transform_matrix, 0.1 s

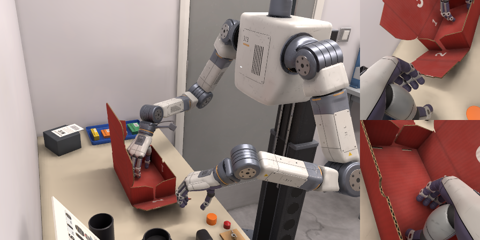R 485 -121 19, -1 0 -100, 71 70 -1, 53, tips 15 13 124, 21 81 126, 4 81 126, -13 81 122, -28 83 109. L 416 217 103, 10 -8 -99, -75 65 -13, 38, tips 15 -20 124, 21 -74 126, 4 -72 126, -12 -74 122, -28 -75 109. Base. Camera 754 904 710, -34 -84 -41, -93 36 4
right matrix: -0.700 0.714 -0.007 0.485 0.714 0.700 -0.001 -0.121 0.004 -0.005 -1.000 0.019; gripper: 0.053; thumb: 0.015 0.013 0.124; index: 0.021 0.081 0.126; middle: 0.004 0.081 0.126; ring: -0.013 0.081 0.122; little: -0.028 0.083 0.109
left matrix: -0.655 -0.748 0.102 0.416 -0.755 0.650 -0.085 0.217 -0.003 -0.133 -0.991 0.103; gripper: 0.038; thumb: 0.015 -0.020 0.124; index: 0.021 -0.074 0.126; middle: 0.004 -0.072 0.126; ring: -0.012 -0.074 0.122; little: -0.028 -0.075 0.109
base: 0.000 0.000 0.000

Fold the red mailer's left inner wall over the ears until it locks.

right matrix: -0.710 0.704 -0.004 0.482 0.704 0.710 -0.004 -0.123 0.000 -0.006 -1.000 0.009; index: 0.021 0.082 0.126
left matrix: -0.601 -0.740 0.303 0.409 -0.799 0.560 -0.216 0.213 -0.010 -0.372 -0.928 0.069; gripper: 0.032; thumb: 0.015 -0.023 0.124; index: 0.021 -0.071 0.125; ring: -0.012 -0.073 0.122; little: -0.028 -0.074 0.109
